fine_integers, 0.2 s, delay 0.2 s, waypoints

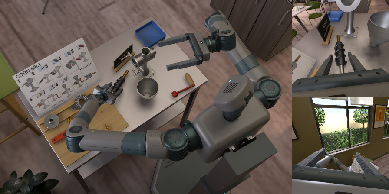R 375 130 681, 28 96 -9, 92 -29 -27, 128. L 631 248 29, 37 -65 -66, -87 -50 0, 64. Camera -208 607 1920, 34 -23 -91, -50 -87 4
37466,13007,68065,-15760,-8768,-11715,12800,63107,24772,2925,21938,-12732,9943,6422

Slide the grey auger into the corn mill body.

37389,13038,68080,-15739,-8767,-11724,12800,63254,24566,2184,21838,-12857,9887,6422
